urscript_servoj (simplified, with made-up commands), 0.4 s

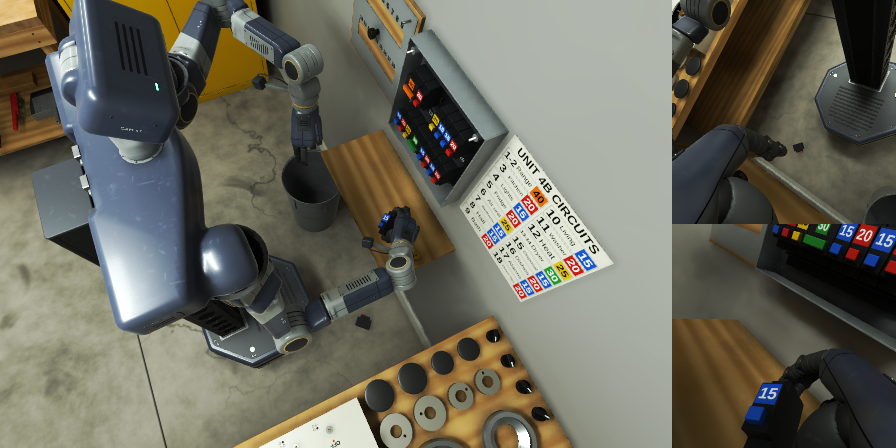R joints 56 21 -54 82 68 -63 -44, 513 -138 951, 6 45 -89, 78 54 33, 68, tips 15 4 124, 24 87 125, 6 87 125, -10 43 56, -22 42 51. L joints 43 95 -83 112 106 -85 -49, 354 124 1144, 21 33 -92, 43 81 39, 96, tips 15 13 123, 24 -101 126, 6 -106 125, -10 -40 66, -22 -39 60. Torso joints 716. Base. Camera 141 -443 1989, 20 34 -92, 90 -44 3
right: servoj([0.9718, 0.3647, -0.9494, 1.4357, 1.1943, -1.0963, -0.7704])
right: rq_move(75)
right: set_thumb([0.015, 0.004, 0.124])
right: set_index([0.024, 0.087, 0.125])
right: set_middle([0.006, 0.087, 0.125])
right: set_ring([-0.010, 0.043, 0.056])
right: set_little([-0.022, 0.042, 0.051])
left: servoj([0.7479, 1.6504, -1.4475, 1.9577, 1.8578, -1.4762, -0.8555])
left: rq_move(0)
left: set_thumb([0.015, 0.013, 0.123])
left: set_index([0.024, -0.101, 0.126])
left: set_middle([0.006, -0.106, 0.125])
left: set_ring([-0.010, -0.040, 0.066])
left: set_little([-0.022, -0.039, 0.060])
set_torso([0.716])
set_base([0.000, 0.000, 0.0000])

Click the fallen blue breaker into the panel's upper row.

right: servoj([1.0118, 0.2731, -0.8930, 1.4147, 1.2016, -1.0891, -0.5338])
right: rq_move(114)
right: set_thumb([0.023, 0.072, 0.097])
right: set_index([0.021, 0.053, 0.119])
right: set_middle([0.006, 0.053, 0.114])
right: set_ring([-0.011, 0.043, 0.056])
left: set_index([0.024, -0.106, 0.124])
set_base([0.000, 0.000, 0.0002])
